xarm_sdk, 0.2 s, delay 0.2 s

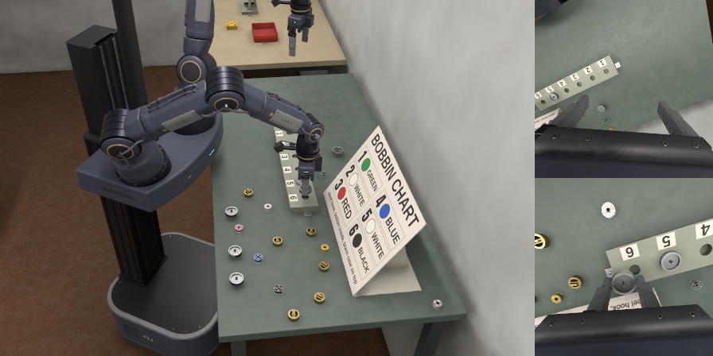R 504 68 88, 0 0 -100, -32 95 0, 39. L 309 480 343, 0 0 -100, 0 100 0, 110. Base. Camera 889 -1094 1155, -31 70 -65, 91 41 0
right.set_servo_cartesian([504.1, 67.8, 87.7, 179.9, 0.0, -161.6])
right.set_gripper_position(302)
left.set_servo_cartesian([309.4, 479.6, 343.3, -180.0, -0.1, -180.0])
left.set_gripper_position(850)
base.move(0.0, 0.0, 0.0)

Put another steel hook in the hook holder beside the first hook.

right.set_servo_cartesian([498.8, 89.9, 88.2, 180.0, -0.1, -159.6])
right.set_gripper_position(3)
left.set_servo_cartesian([309.5, 479.4, 343.5, -180.0, -0.1, -180.0])
base.move(0.0, 0.1, 0.0)
